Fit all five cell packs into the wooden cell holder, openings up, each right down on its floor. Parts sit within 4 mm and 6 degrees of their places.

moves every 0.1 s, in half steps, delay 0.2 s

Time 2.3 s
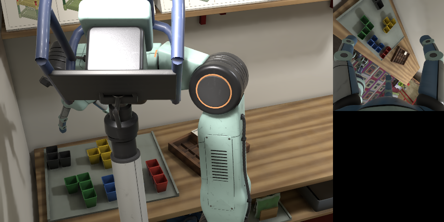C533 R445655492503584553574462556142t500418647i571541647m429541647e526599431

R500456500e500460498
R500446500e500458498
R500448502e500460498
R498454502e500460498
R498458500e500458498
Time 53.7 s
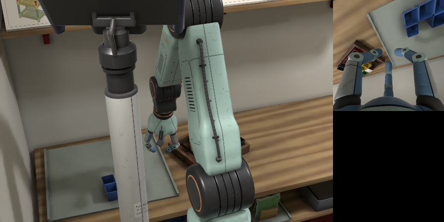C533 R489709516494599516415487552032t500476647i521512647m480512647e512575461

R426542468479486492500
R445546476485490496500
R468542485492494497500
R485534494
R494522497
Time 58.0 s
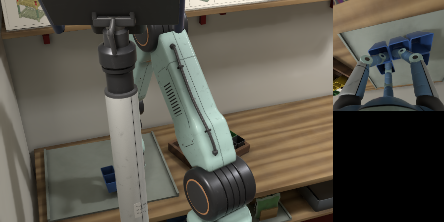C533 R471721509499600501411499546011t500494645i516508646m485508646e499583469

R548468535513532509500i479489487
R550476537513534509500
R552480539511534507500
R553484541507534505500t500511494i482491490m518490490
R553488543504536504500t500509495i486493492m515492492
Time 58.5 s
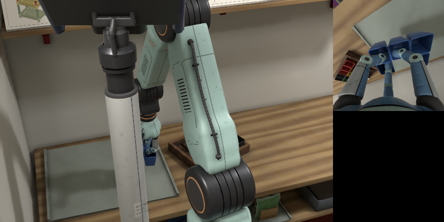C533 R486710520493599514431485571011t500494645i515508646m485508646e510577464

R555492542502538504500
R555494540502536504500i484492492
R555498542502536504500t500511494i482491490m518490490
R555500542502536504500t500513492i480490488m520489488
R553502543502536504500i479489488
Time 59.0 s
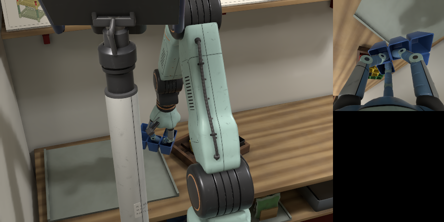C533 R500708532495598519460481590011t500494645i516508646m485508646e516578468

R553506543500536504500
R553510541494536503500m521489487
R551512541488534501500t500508495i485493492m515492492
R545518539484530500500t500510495i483492491m517491491
R540524536482528500500t500512493i481491489m519490489
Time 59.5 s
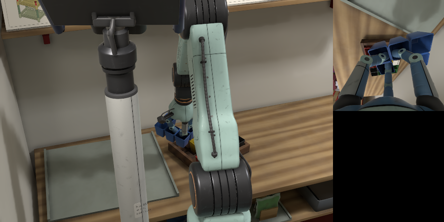C533 R515710543498599516492484598011t500494645i515508646m485508646e520582476

R536528530484524500500t500514492i479489487m521489487
R529530523490518499500
R520532514494512499500
R509524507498508500500
R502514502
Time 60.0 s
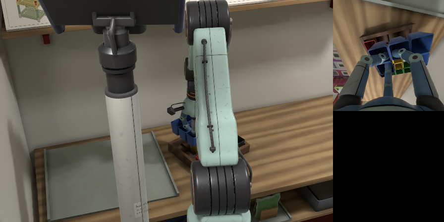C533 R523717550500600503512497599011t500494645i515508646m485508646e524592488

R500506500
Rt500508495i485493492m515492492
hold
hold
R502512500502498500500
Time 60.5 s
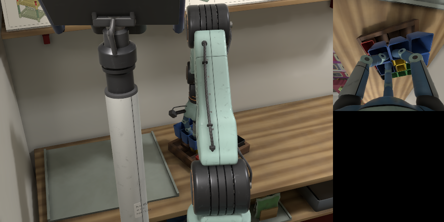C533 R524720550500600503514497599011t500494645i515508646m485508646e524593489

R504524500504496500500
R502536500
R500542500
R500544500
R500540500
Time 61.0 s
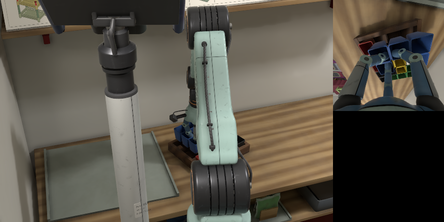C533 R524727550500600504512496599011t500494645i515508646m485508646e524597492

R500534500
R500526500
R500518500
R500512500
hold
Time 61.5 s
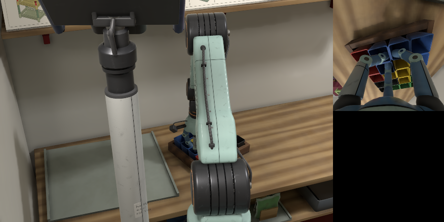C533 R524735550500600504512496599011t500494645i515508646m485508646e524602496

Rt500510495i484491491m517492491
Rt500512494i482490489m519490489
Rt499513492i480489487m521489487
Rt500510495i484492491m516492491
Rt500503499i495497498m506497498
Rt500499500i501501500m499501500
Rt500496500i503502500m497502500
Rt500496500i503502500m496502500
Rt500496500
R500502500i502501500
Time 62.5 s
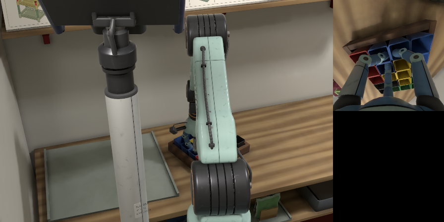C533 R524736550500600505512495599017t500491645i518509646m482509646e524602497

hold
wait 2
R500488500t500483501i512507501m488508501
R500474500t500471501i526516500m474517500
R500458496502500500500t500470501i522514500m477515500
R501444492504500500500i511507500m488507500
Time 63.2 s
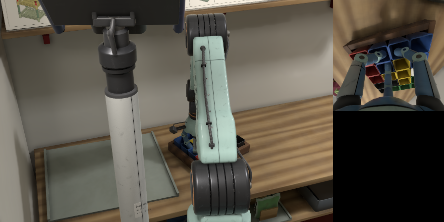C533 R524734550500600505512495599045t500475646i529516647m471516647e524601495

R502430478508500501500t500485501i506505500m492505500
R502422460514500500500t500484501i507506501m491507501
R502424443516500500500t500482501i508508501m490509501
R501434436516500500500t500482502i509509502m493508501
R501448439514500500500t500499500i501501500m501500500
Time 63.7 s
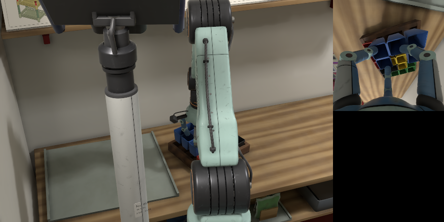C533 R524715542500599515512485598076t500454646i539522646m459523647e524584479

R502460445512500501500t500505500m504498500
R501472458508500501500i497498500m504497500
R501482472506500501500m502498500
R500490484i499499500
R501496492
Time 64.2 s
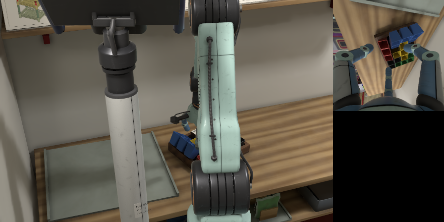C533 R525704529499596527513474596075t500454646i539523647m461523647e524573462

R500498498
hold
hold
R502492504498500502500t500506500i495497500m505497500
R503486510494498505500t500512500i490494500m511494500
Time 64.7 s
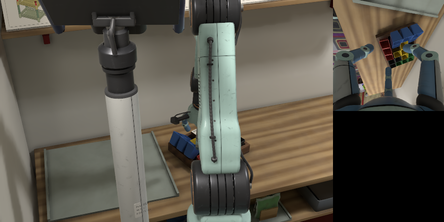C533 R525704528499596526513474596075t500454646i539523647m461523647e524573460

R504490518489498507500t500512500i490494500
R507498525481498512500t500512500i490494500m511494500
R508508535478498517500t500511500i489494500m510494500
R509514541474498519500t500504499i494497498m506496498
R509520541472498521500t500503500i497498500m504498500
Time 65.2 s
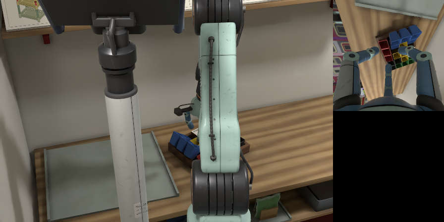C533 R526702534489599514513488598044t500471646i526515647m474515647e527576467

R511524541472498521500t500504499i495497498m506497498
R511528543472496521500t500511497i487492495m513493495
R509532543474498523500t500501500i498499500m502498500
R509536543474498523500t500506498i492495497m508495497
R509538541474498521500t500496502i506503503m494503503
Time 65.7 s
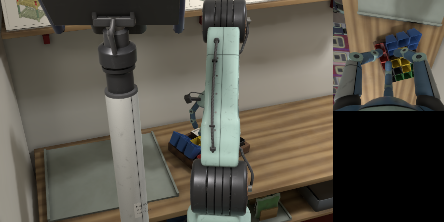C533 R527709545470594487510517598021t500480644i515509643m485509643e535592488

R508538535476498519500
R507538529480498516500
R504536522487498511500
R502532514493500507500
R501518506496500504500
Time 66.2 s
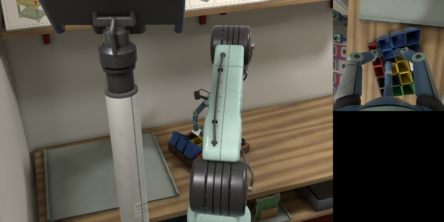C533 R529719553456584467503538593031t500476646i521512646m480511646e542616504

R500510502
hold
hold
hold
R491508493498500500500
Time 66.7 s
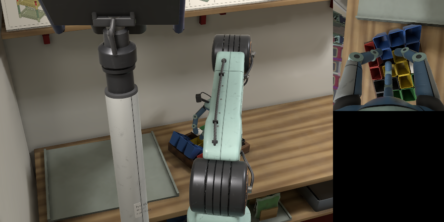C533 R529721554454582466503539592032t500476646i521512646m480512646e542619506

R480518486
R476526483498500500500
R476530484
R481528488
R487522489
R491514493
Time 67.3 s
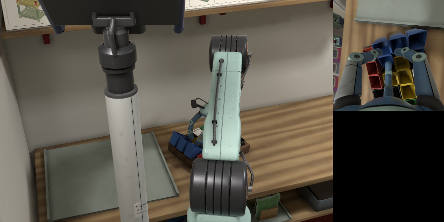C533 R524727550454582465503541591032t500476646i521512646m480512646e540620506

R496508496
R498504498
hold
hold
hold
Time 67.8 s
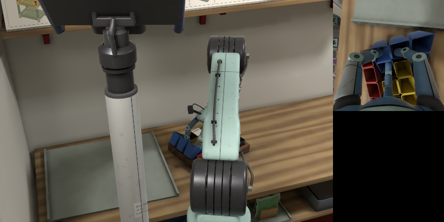C533 R522730549454582465503541591032t500476646i521512646m480512646e539621507

Rt500504500i496498500m504498500
hold
Rt500504500
Rt500504500i496498500m504498500
Rt500504500i496498500m504498500
Rt500504500i496498500m504498500
Rt500504500i500501500m500500499
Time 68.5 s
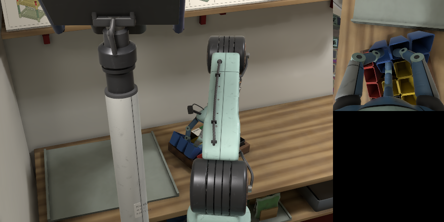C533 R522730549454582465503541591023t500481646i518510647m483509647e539621507

Rt500504500i500501499m500500499
Rt500504500
Rt500504500
Rt500504500
Rt500504500
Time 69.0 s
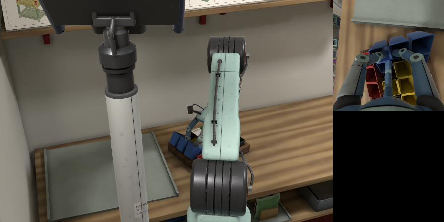C533 R522730549454582465503541591019t500488646i518510646m483509646e539621507

Rt500504500
Rt500504500
Rt500501500
Rt500506496i491495496m509495496
Rt500511493i483491491m517491491
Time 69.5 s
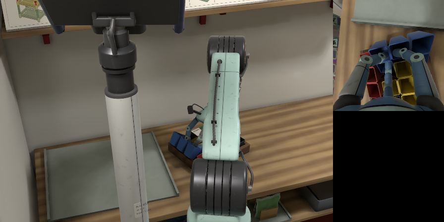C533 R522730549454582465503541591015t500493647i518510646m483509646e539621507

Rt500515490i479488487m521488487
R500496500t500512493i483491491m518490490
R500488500t500509495i487493493m514492492
R500480500500500498500
R500476500502500498500t500508495
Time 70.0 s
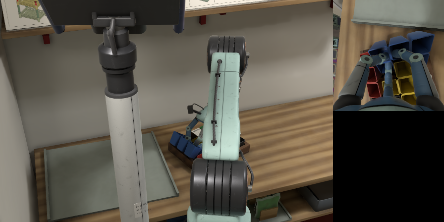C533 R522729549454582465503541591011t500494645i515509645m485508646e539620506

R500476500505500493500
R502482500511502487500t500509495i486492493m515492492
R500486502516502480500t500511493i484491491m517491490
R500486500518500478500t500513493i482490490m519490489
R500488500519500476500t500514492i481490489m520489488
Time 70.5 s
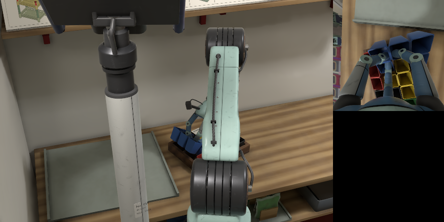C533 R522724549462588472507533594011t500494645i515508645m485508646e536611502

R500490500521500474500
R502492502521500472500t500513492
R500492500521500474500
R500492500521500476500
R500492500518500478500
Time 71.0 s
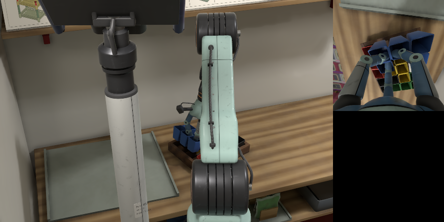C533 R523722550485598490512512599011t500494645i515508645m485508645e529599494

R500494500512500483500
R500496500509500487500t500508496i487494494m514492493
R498498500507500493500
Ri487494493
R500498502502500498500m514492492
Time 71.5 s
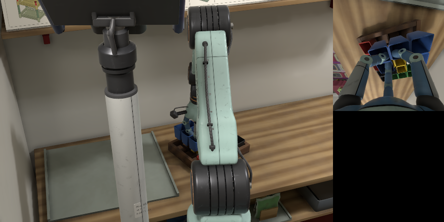C533 R524721550499600502513498599011t500494645i515508646m485508646e524594490

hold
hold
hold
R502510498504500496500
R502522498507498491500
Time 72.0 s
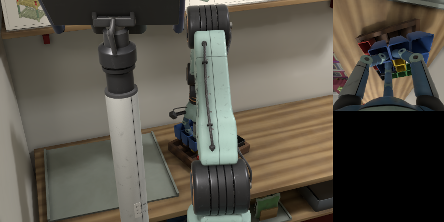C533 R524721550500600503513497599011t500494645i515508645m485508646e524594489

R498532498507498493500
R498536500
R500538500
R500536500
R500530500
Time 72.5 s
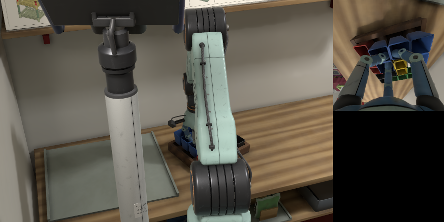C533 R524729550505600507512493599011t500494645i515508645m485508646e522598493

R500522500
R500516500
R500510500
hold
hold
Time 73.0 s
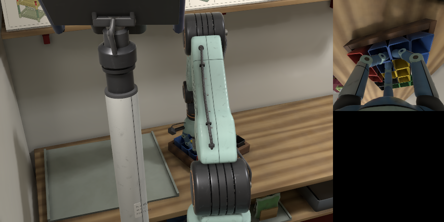C533 R524735550505600507512493599011t500494645i515508645m485508646e522601496

hold
Rt500504498i493497497m507496497
Rt500501500i499500500m501500500
Rt500498500i502501500m498501500
Rt500496500i504502500m497502500
Rt500488500i505503500m495503500
Rt500485500i506504500m494504500
Rt500490501i502502501
Rt500496501i498499501m501500501
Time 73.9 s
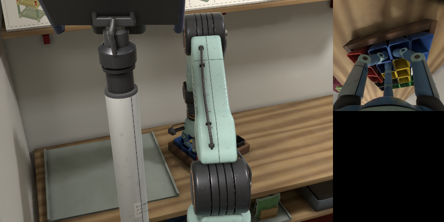C533 R524735550505600507512492599023t500486646i520511646m481510646e522601496

Rm504498501
Rt500501500i496498500m504498500
hold
hold
R500490500
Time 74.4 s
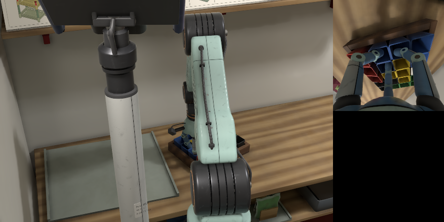C533 R524735550505600507512492599026t500479647i519510647m481510647e522601496

R500478500
R502470500
R502466500500498500500
R510466497500490500500
R519470492498480500500
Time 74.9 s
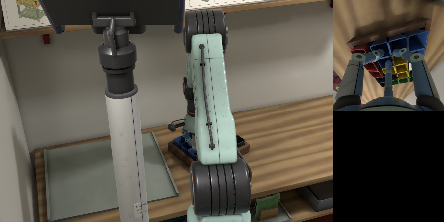C533 R524729550505600507511492599025t500479647i518510647m482510646e522597492

R527478489498472500500
R533484488500468502500
R535488490500466502500
R535490488500464500500
R535494488498464500500
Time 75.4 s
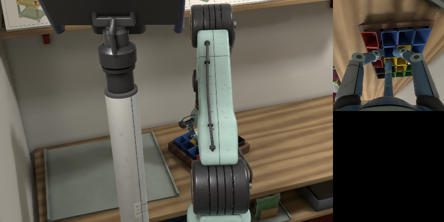C533 R532723548501600508485492599025t500480647i518510647m482510646e527592488

R535496488498464500500
R535498488500464502500
R533500488500466502500
R531502491500470500500
R525504491498474500500
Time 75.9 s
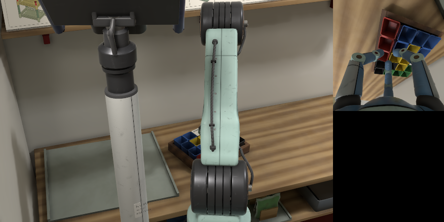C533 R541722544497600507454492588025t500480647i518510647m482510646e533591487

R519504494498480500500
R514504496500488500500
R508506497500492500500
R502506498
hold
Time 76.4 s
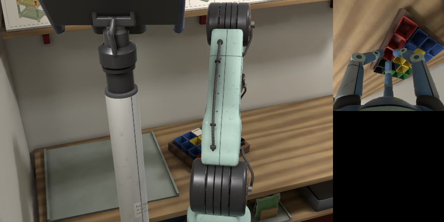C533 R546723543495600506440492579025t500480647i518510647m482510646e536592487

hold
hold
R498512500
R496526502
R496534502500498500500
R496534502
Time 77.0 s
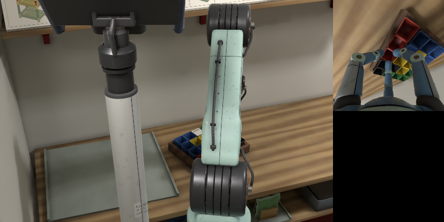C533 R545727543495600506439492579025t500480647i518510647m482510646e536594489

R498532500
R500524500
R502516498
R500508500
R500504500
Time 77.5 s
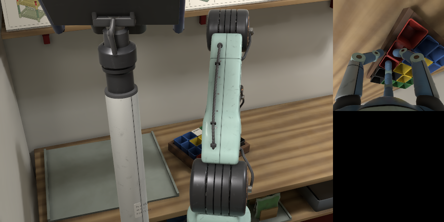C533 R545734543495600506439492579025t500480647i518510647m482510646e537598493

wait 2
Rm500500501
Rt500505500i496497500m503498501
hold
Rt500505500i496497500m505497500
Rt500505500i495498500m505497499
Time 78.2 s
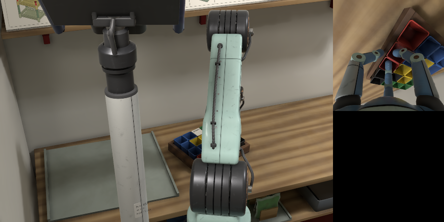C533 R545734543495600506439492579021t500482647i516509647m483510647e537598493

Rt500505500i495498500m505497499
Rt500500499i495498500m505497500
Rt500499499i497498500m501500500
Rt500506498i494496497m505497497
Rt500508497i491495494m508496494
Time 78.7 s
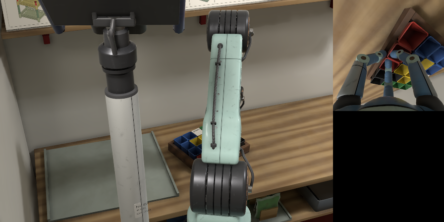C533 R545734543495600506439492579011t500486647i511506648m489506647e537598493

Rt500509497i490495494m509495495
Ri489495493m511495494
R498500502t500508496i489494493
Rt500508496i488493492m513494493
R498502502t500509495i487493492m514493492
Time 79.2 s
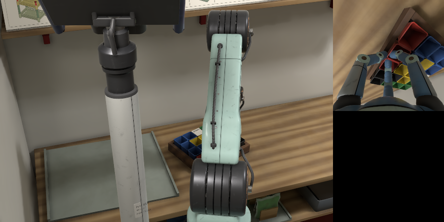C533 R545734543495600506439492579007t500489646i510505646m489505646e537599493

R498502502t500510495i486492491
Ri485492491m515492491
Rt500511494i484492489m516492490
Rt500512494i483491489m517491489
Rt500513493i482491488m518491488
Rt500510495i486493492m514493492
Rt500503499i495497498m505498498
Rt500499500i501500500m499500500
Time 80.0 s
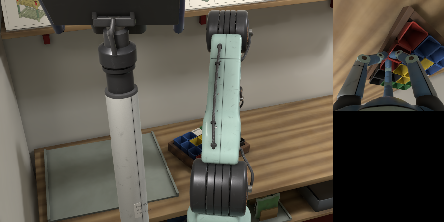C533 R544735544495600506439492579007t500489646i510505646m489506646e537599494

Rt500496500i503501500m497502500
Rt500495500i504502500m496502500
Rt500492500i507504500m494504500
Rt500493501i506504500
Rt500494501i504503500m497502500
Rt500495501i501501500
Rt500495501
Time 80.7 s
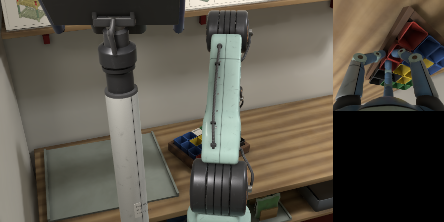C533 R544735544495600506439492579022t500482645i517509646m483509646e537599494

Rt500498501
Rt500501500
Rt500502500
R500498500t500502500
R500490500
R500478500
R500468500
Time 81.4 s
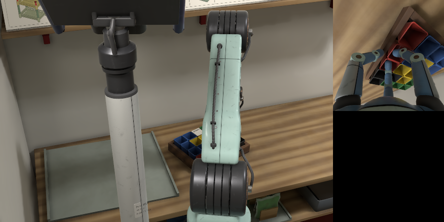C533 R544734544495600506439492579024t500480646i517510646m483509646e537598493

R500464500
R500470500500502500500
R500476500
hold
R500496500
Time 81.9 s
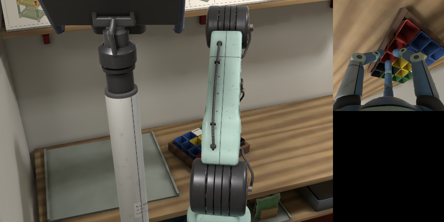C533 R544726544495600506439492579024t500480647i517510646m483509646e536593489

hold
hold
R498488498502498500500t500488500i511507500m489507500
R491478495t500476500i521512500m479513500
R483468488504498500500t500477500i520512500m480512500
R472458479506500499500
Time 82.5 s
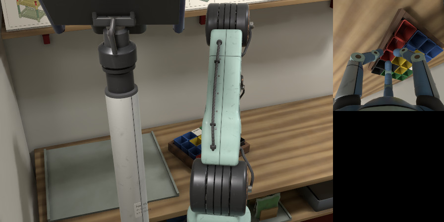C533 R543723543495600507439491578043t500470647i525514647m475514646e535591487

R459452470510500499500
R448448461512500499500m498501500
R441450456514500498500
R439454456514500498500
R443462460512500499500
